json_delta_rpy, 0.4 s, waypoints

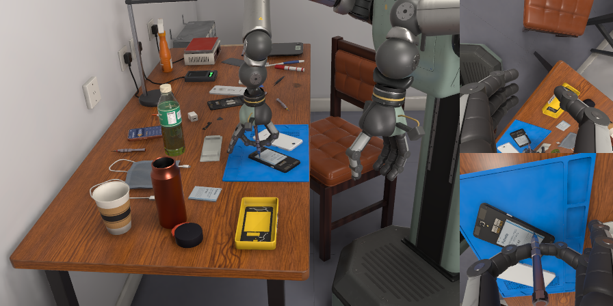R 496 -180 58, -4 -6 -100, 81 -59 0, 5, tips 0 -13 129, 23 81 144, 0 10 131, -23 81 144. L 472 292 216, 18 0 -98, 98 -1 18, 52, tips 0 36 145, 23 -34 146, 0 -34 146, -23 -34 146. Base. Camera 1056 971 770, -33 -80 -49, -90 42 -8

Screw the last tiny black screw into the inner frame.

{"right": {"position": {"x": -3.5, "y": -2.1, "z": -1.8}, "rotation": {"roll": -0.1, "pitch": 0.1, "yaw": -48.6}, "grip": 0.00, "thumb": {"thumb_x": 0.0, "thumb_y": 21.2, "thumb_z": -16.6}, "index": {"index_x": 0.0, "index_y": 0.9, "index_z": -0.6}, "middle": {"middle_x": 0.0, "middle_y": -32.8, "middle_z": -32.4}, "ring": {"ring_x": 0.0, "ring_y": 0.6, "ring_z": -0.4}}, "left": {"position": {"x": 0.3, "y": 0.1, "z": 0.1}, "grip": 0.41, "thumb": {"thumb_x": 0.0, "thumb_y": 0.1, "thumb_z": -0.1}, "index": {"index_x": 0.0, "index_y": -0.1, "index_z": -0.1}, "middle": {"middle_x": 0.0, "middle_y": 0.2, "middle_z": 0.1}, "ring": {"ring_x": 0.0, "ring_y": 0.2, "ring_z": 0.5}}, "base": {"forward": 0.1, "left": 0.0, "turn_left": 0.0}}
